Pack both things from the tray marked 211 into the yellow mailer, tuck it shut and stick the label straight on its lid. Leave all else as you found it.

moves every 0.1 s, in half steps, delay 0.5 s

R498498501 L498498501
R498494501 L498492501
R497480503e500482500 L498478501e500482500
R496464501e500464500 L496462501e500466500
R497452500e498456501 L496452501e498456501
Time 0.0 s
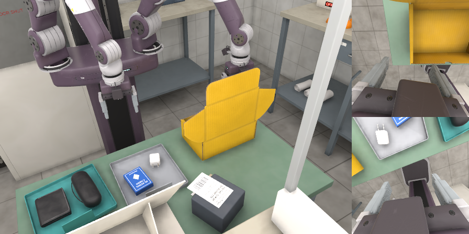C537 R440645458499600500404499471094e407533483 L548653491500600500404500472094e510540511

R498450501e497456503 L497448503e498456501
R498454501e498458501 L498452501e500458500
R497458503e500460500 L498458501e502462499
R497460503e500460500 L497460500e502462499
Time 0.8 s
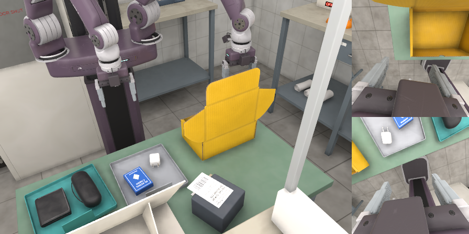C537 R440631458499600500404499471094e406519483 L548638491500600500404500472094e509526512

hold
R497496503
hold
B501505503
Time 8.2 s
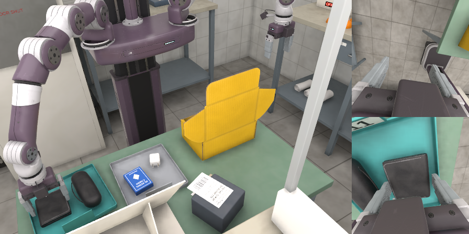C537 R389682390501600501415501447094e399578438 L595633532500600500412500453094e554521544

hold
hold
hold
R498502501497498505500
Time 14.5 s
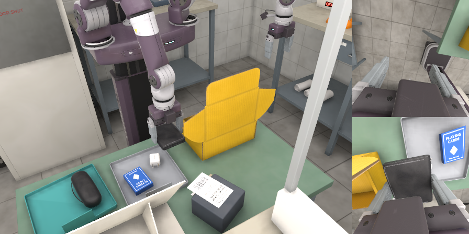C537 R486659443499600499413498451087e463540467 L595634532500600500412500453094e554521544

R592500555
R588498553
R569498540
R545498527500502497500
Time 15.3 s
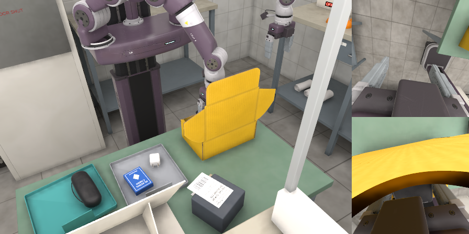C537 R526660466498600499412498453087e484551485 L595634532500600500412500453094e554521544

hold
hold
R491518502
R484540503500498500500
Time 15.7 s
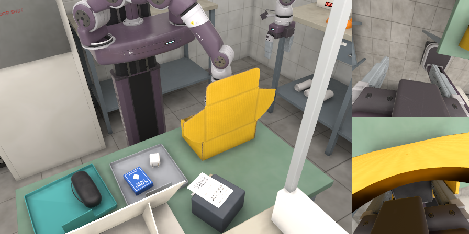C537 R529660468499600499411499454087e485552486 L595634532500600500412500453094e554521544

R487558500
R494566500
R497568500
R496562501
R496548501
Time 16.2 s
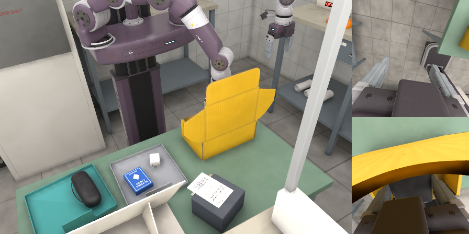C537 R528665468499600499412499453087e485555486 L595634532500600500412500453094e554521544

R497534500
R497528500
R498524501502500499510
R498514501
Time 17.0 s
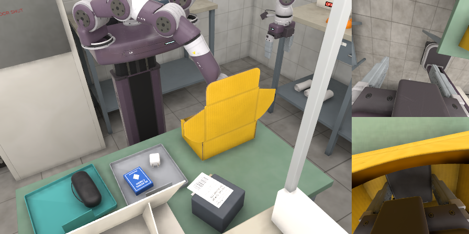C537 R527686468499600499412499453089e487574484 L595634532500600500412500453094e554521544

R497478500
R497448500
R498420501
R494406502
R475406493
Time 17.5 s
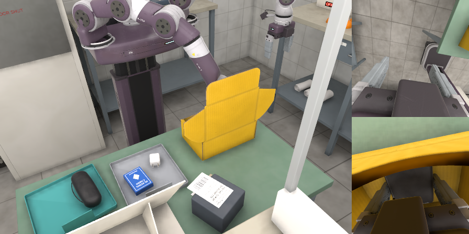C537 R527687468499600500412499453094e487575484 L595634532500600500412500453094e554521544

R453416477498498501500
R432436464
R413456454501498502500
R404472451501496502500
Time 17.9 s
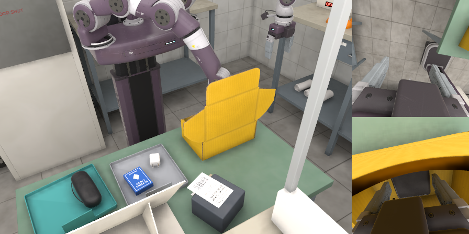C537 R527674468500600500412500453094e486561485 L596634531500600500412500453094e554521544

R400486449
R399494447500498503500
R397496449500496503500
R397496449498496501500
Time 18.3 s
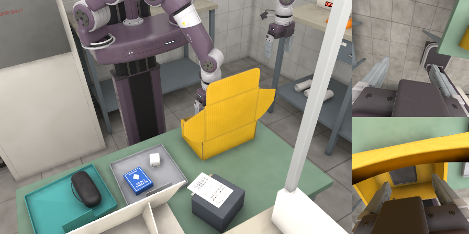C537 R516659462500600499412500452094e477544480 L595634532500600500412500453094e554521544

R399498447498496501500
R399498447
R397496449500498503500
R397496449498496501500
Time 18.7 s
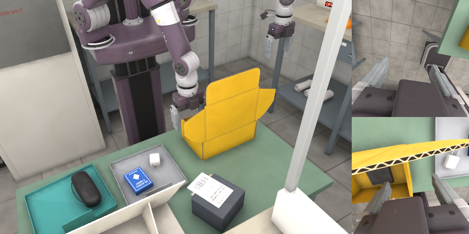C537 R498656451500600500413500450094e468539474 L595634532500600500412500453094e554521544

R399498450
R399498447498498501500
R399496447500496503500
R397496449500496503500
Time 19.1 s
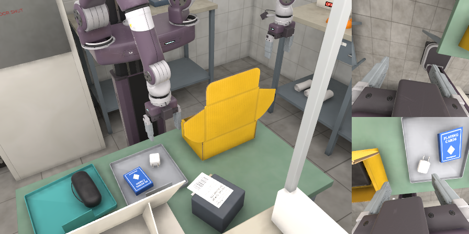C537 R473656438500600500415500447094e452536462 L595634532500600500412500453094e554521544

R397498449
R397504449498498501500
R400512449498496501500
R406526452498496501500
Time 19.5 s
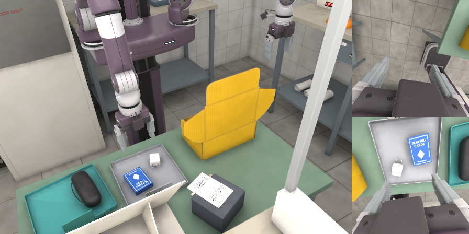C537 R452655427500600500417500445094e438536455 L595634532500600500412500453094e554521544

R412540457498496501500
R430540465
R451530477497498503500
R475516490
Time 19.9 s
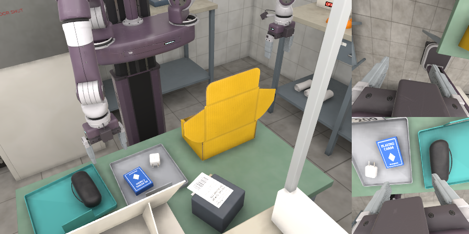C537 R431656415500600500418500443094e423540449 L595634532500600500412500453094e554521544

R490502498
hold
hold
R502522499500500500497
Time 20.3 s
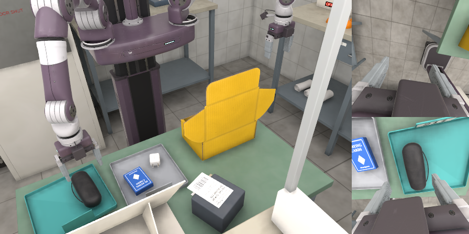C537 R414664406500600500419500441094e413550444 L595634531500600500412500453094e554521544

R502546496
R500550497500498500500
R499544498
R498540501
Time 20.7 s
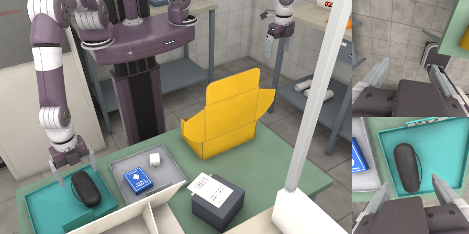C537 R412666405500600499420499440094e413550443 L595634532500600500412500453094e554521544

R497540503
R498538501
R498532501
R500518503
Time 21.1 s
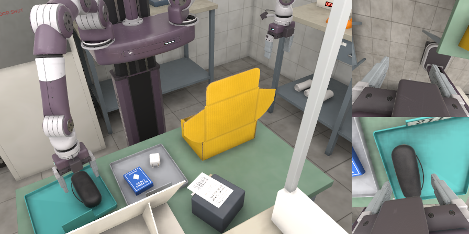C537 R412675404500600500420499440091e413560441 L595634531500600500412500453094e554521544

hold
hold
R498498501500500500460
R498498501500500500460
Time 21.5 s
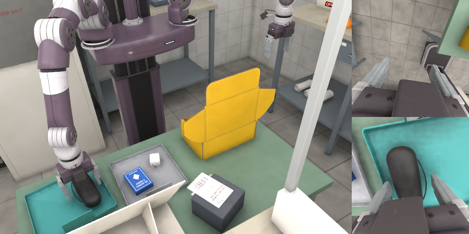C537 R412684404500600500420499440091e413567440 L595634532500600500412500453094e554521544

R498498501500500500460
R498500501500500500490
R498500501500500500490
R498500501500500500490
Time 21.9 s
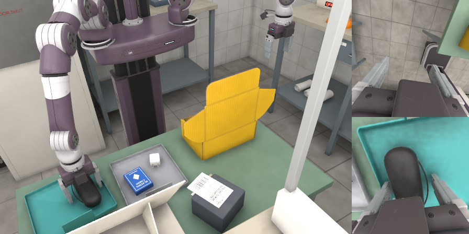C537 R412685404500600499420499440091e413568440 L595634532500600500412500453094e554521544

R498500501500500500490
hold
hold
hold
hold
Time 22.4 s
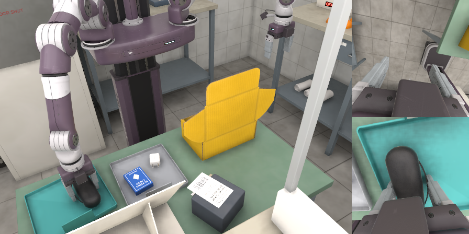C537 R412685404499600500420499440069e413568440 L595634532500600500412500453094e554521544

R501474502
R505448506
R525440526500490500500
R549442547500478500500
R564446561500470500500
R572450568503468500500e551436522 Le500500500
R575454568503468500500
R576458566502466499500
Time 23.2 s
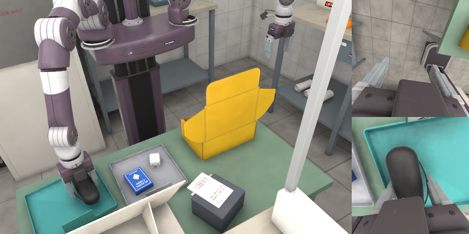C537 R414678405499600499421499439069e415559441 L595634531500600500412500453094e554521544

R579464567502466499500
R584468567502466499500
R589476566503466500500
R592484561502468499500
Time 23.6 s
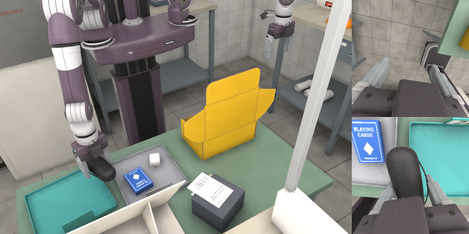C537 R428667419499600499436498423069e426544447 L595634532500600500412500453094e554521544

R594492556502468499500
R595498555502466499500
R595500555502466499500
R598500555502468499500
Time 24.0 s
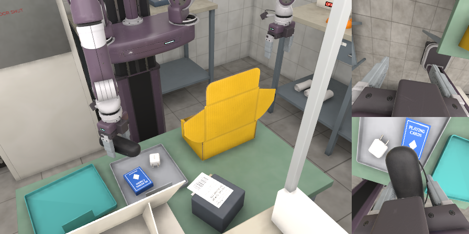C537 R446660433499600498458498409069e440536456 L595634532500600500412500453094e554521544

R598500552503468497500
R600500548502466496500
R602500544502466499500
R603498540502468499500
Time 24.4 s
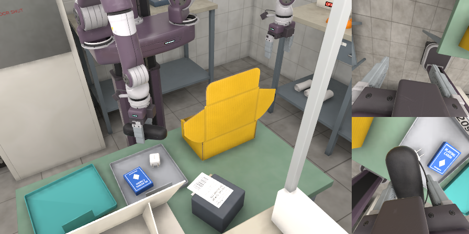C537 R467658446498600499482498402069e455535466 L595634532500600500412500453094e554521544

R604498534502468499500
R606498530500466497500
R604498529500468497500
R600498527500470497500
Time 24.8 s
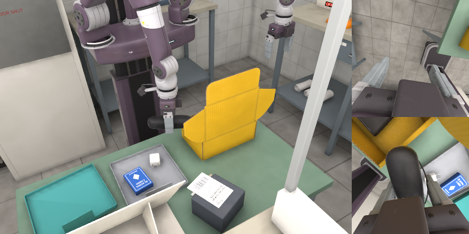C537 R488659457498600499507499400069e469538475 L595634532500600500412500453094e554521544

R578498523500476497500
R553498515500482497500
R526498509
R505498503
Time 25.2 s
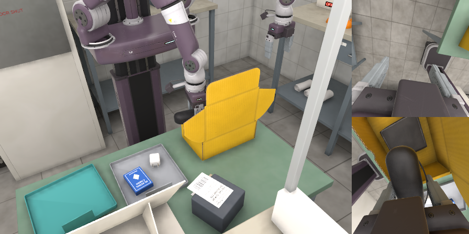C537 R512659464498600499532500405069e479545483 L595634532500600500412500453094e554521544

R498498501502500499500
R497498500
hold
hold
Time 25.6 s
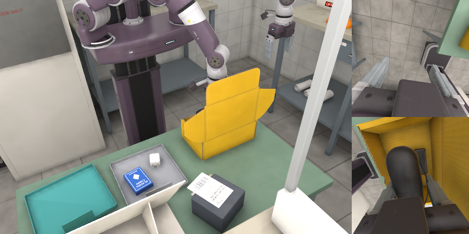C537 R527659468499600499547500412069e484550486 L595634532500600500412500453094e554521544

hold
hold
hold
hold
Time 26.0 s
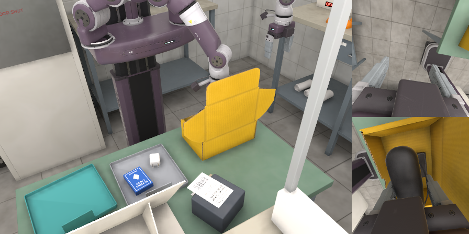C537 R527659468499600500547500412069e484551486 L595634532500600500412500453094e554521544

R497522500
R497548500
R497564500
R497570500
R497558500
R496542501
R496534501
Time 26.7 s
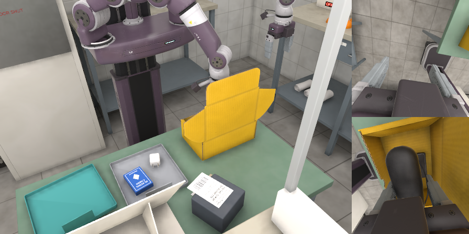C537 R527663468499600500547500412069e485555485 L595634532500600500412500453094e554521544

R497528500499500498516
R497514500
R496504501
hold
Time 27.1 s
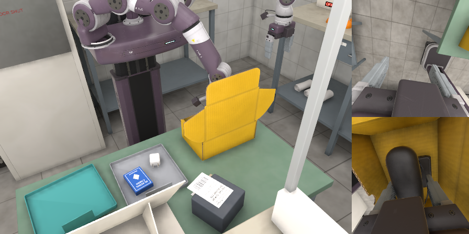C537 R527677468499600500547500412069e487567484 L595634532500600500412500453094e554521544

hold
hold
R498474501
R497448503
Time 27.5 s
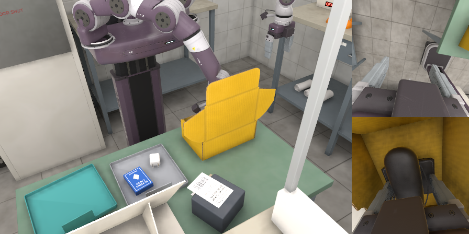C537 R527682468499600499547500412085e487570484 L595634532500600500412500453094e554521544

R497426505
R494414511
R482420531
R471436555
R472454556
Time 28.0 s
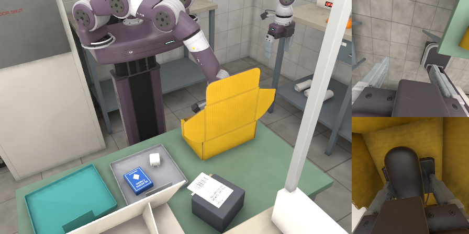C537 R527678468500600499547499412085e487565485 L595634532500600500412500453094e554521544

R477472544
R484486524
hold
hold
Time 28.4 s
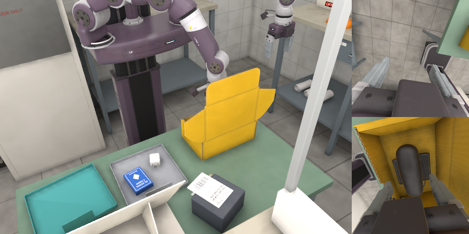C537 R524662473500600499547499412085e484548489 L595634532500600500412500453094e554521544

hold
B499501500
B496508500
B490521500
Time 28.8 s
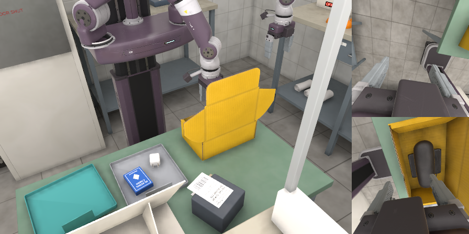C537 R520657480500600499547499412085e482543493 L595634532500600500412500453094e554521544

B484534500
B480543500
B478547500
B479544500
